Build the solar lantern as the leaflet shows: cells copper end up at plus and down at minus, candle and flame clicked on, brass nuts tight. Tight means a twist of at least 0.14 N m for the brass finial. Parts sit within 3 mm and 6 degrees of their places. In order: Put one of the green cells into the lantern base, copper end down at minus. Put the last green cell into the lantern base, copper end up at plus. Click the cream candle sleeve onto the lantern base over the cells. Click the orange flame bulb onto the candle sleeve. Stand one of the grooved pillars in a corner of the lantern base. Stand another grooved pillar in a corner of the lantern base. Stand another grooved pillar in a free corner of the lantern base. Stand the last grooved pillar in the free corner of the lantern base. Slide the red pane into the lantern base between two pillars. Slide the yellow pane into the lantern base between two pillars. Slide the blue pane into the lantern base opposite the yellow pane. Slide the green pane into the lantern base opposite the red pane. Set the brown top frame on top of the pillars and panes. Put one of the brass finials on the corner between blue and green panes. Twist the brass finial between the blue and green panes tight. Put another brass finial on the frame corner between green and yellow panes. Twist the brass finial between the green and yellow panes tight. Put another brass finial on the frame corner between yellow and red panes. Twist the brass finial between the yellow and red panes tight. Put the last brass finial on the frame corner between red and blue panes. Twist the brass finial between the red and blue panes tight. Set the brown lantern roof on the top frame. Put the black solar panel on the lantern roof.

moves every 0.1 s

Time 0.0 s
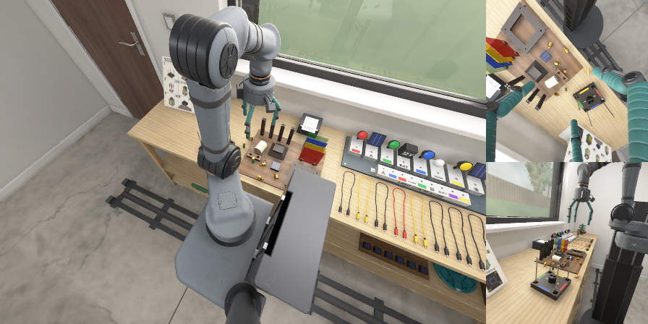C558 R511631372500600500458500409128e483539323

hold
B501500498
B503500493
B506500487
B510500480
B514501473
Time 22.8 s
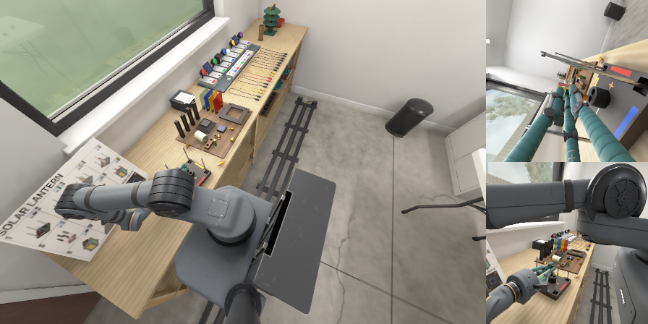C558 R427683353554500584573550453015e381625291

hold
hold
R500502500
R500504500
hold
R500501500500500501500
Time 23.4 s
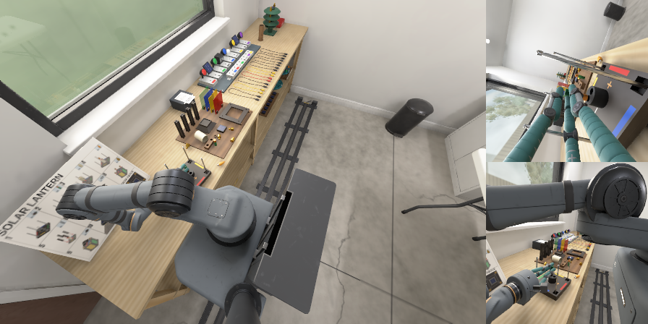C558 R427684353555500584573550453015e381626291

R500502500
R500504500
R500505500
R500505500
R500504500
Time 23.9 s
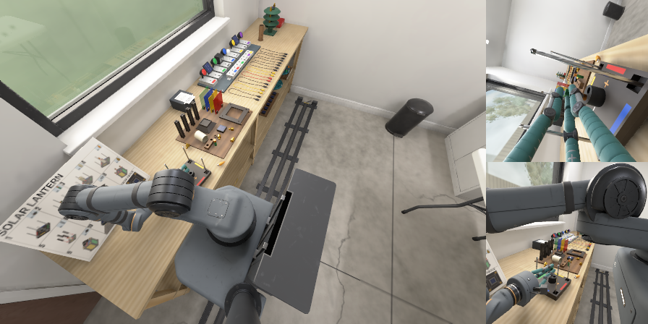C558 R427686353555500584572550453015e381627291

hold
hold
R500507500
R500514500
R500515500
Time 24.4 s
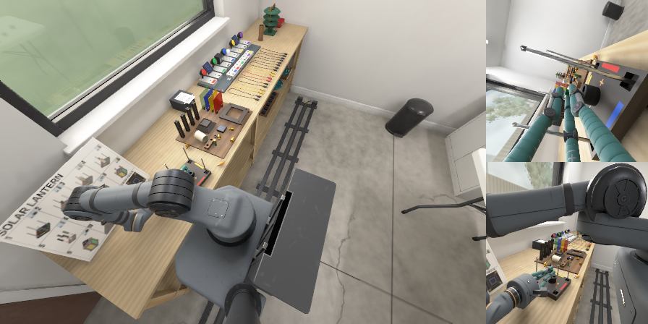C558 R427689353555500584572550453015e382631291

R500513500
R500508500
hold
hold
R500502500500500500513
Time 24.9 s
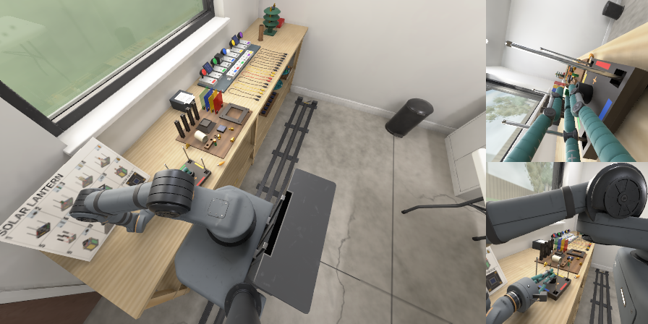C558 R427693353554500584572550453015e383634291

hold
hold
hold
hold
hold
hold
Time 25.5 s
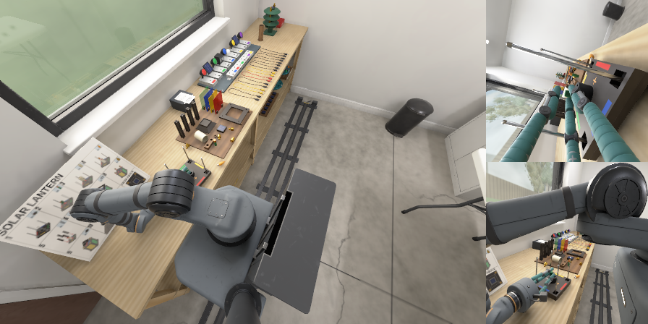C558 R427693353555499584573550453027e383634291

hold
R499493501
R499482501
R500470500
R500460499
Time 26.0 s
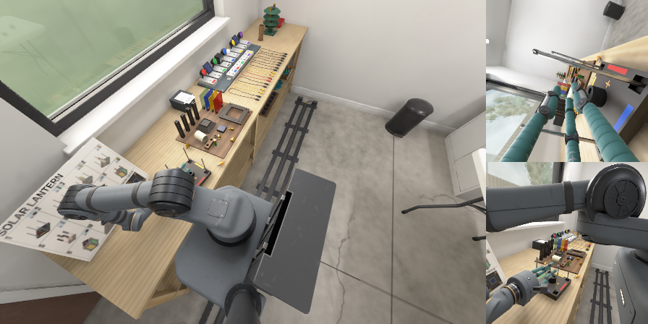C558 R427683353554500584572550453028e381626291

R500450500
R500444500
R500443500501500501500
R501447501501501505500
R506460509502502519500
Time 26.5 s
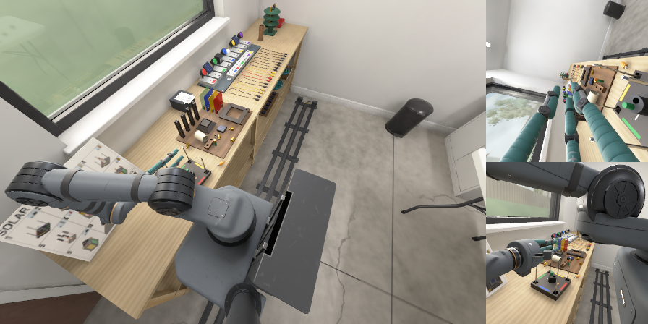C558 R428655354554506584568556452028e381596292

R512475520504504533500
R518486529504507540500
R520493534503510543500
R521498535503513543500
R521501535502516542503
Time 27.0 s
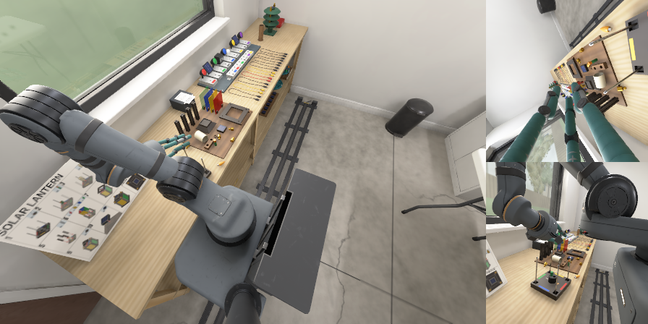C558 R437650370550543575500587450028e404561311

R521505535501519541500
R521508535500522540500
R521511535499525538500e571479538
R520514534498528536500e568487537
R520517532496530534500
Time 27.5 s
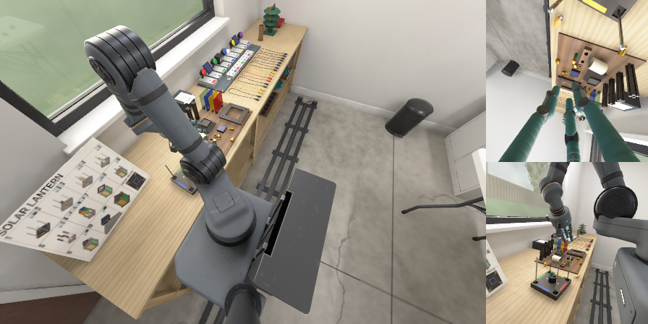C558 R449655389536577553424557469031e441547333

R518520530494531533500
R515524527493533530500
R515528525491535527500
R513533522489537525500
R510536519488537523500
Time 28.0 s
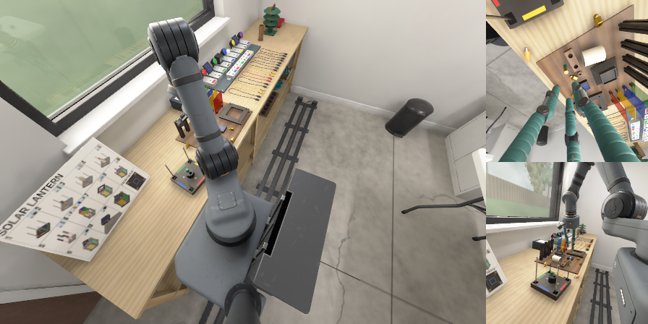C558 R456668402518595524403513520031e461550354

R506536512488534518500
R502533505489530514500
R499525500491522510500
R499516498493514506500
R499508497496507503500
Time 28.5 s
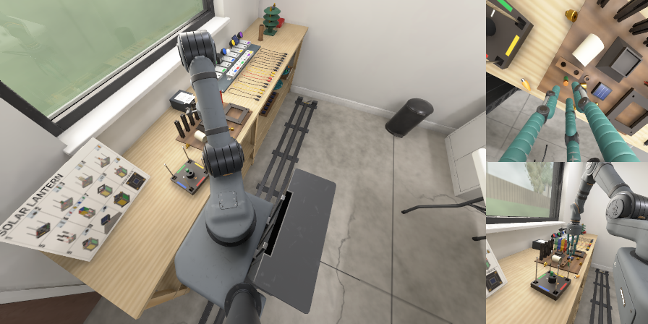C558 R458683406501600500424500565031e468562371

R499504498
R499501499
hold
hold
R499507499
R499514499
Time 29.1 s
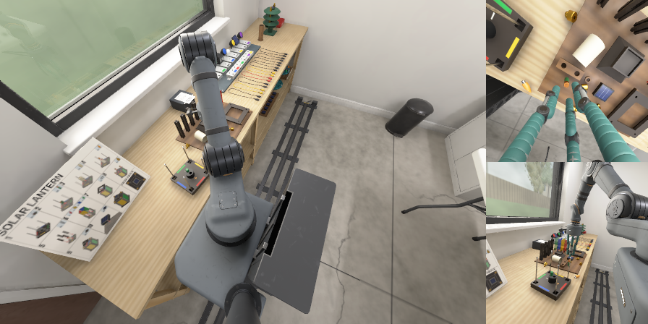C558 R458684406500600500424500565031e468563372

R499522499
R499526499500501501500
R499522499
R500515500
R499507500
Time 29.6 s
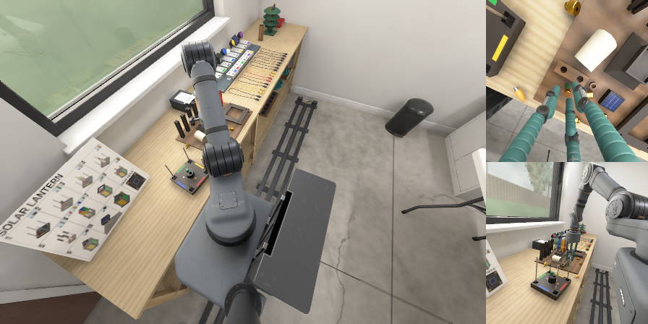C558 R458696405499600500425500566031e467571378

hold
hold
R500500500500499500469
hold
hold
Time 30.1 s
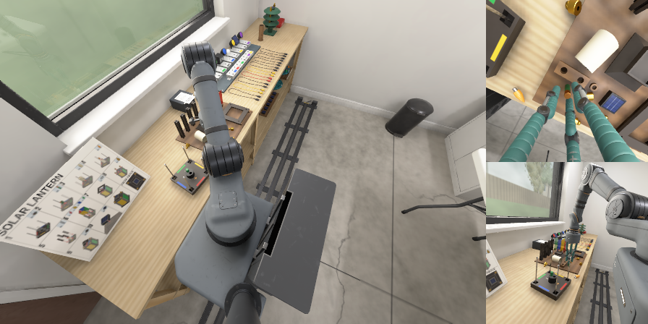C558 R457697405499600500424500565027e467571378

hold
hold
hold
hold
hold
